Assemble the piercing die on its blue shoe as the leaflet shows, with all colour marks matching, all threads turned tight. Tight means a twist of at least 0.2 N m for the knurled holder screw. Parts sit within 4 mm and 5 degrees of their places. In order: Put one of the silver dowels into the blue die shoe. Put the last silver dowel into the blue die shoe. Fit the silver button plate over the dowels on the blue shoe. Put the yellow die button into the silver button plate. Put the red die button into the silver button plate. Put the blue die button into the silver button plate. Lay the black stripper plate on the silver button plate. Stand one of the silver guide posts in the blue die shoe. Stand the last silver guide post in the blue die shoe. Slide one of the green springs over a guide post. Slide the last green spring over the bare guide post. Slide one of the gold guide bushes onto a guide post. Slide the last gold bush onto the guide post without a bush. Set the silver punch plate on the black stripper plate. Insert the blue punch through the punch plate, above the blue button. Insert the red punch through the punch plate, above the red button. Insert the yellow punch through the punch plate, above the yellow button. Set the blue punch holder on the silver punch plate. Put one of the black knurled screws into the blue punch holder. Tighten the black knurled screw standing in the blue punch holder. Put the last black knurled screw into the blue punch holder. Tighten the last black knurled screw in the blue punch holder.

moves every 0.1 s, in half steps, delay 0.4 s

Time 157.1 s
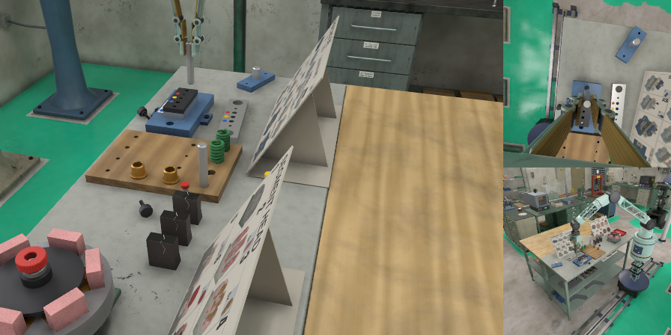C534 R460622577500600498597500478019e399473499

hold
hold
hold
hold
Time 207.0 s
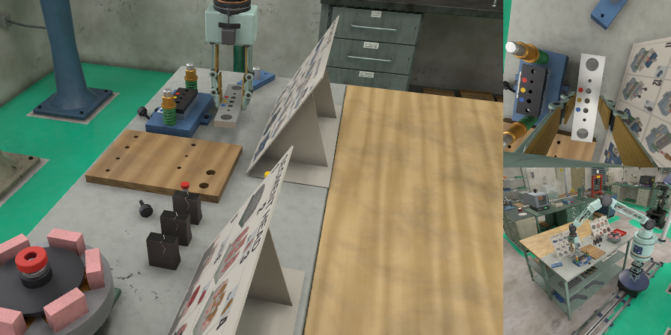C534 R488641551500600500599500487055e419483489

R433436510498506503500
R434454508498504503500
R437472510499504502500
R440488510499504502500
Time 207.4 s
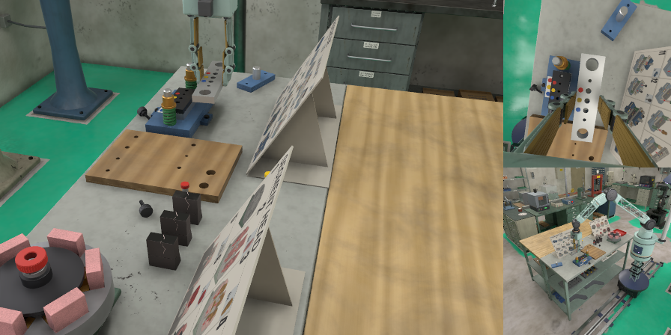C534 R476628553501600501598499483055e411472488

R442492506498504503500
R462502505499504502500
R483506501
R497502501
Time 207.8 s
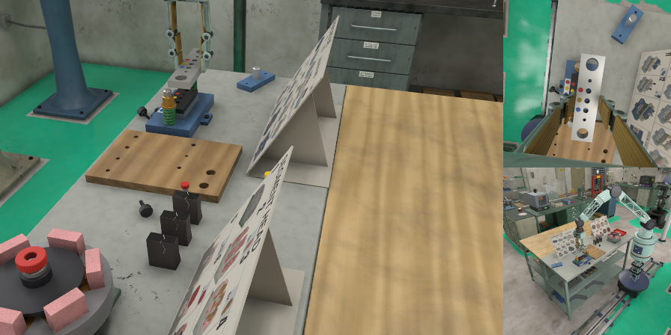C534 R462622555501600500598499479055e401462487

R500496500
hold
hold
R498498499
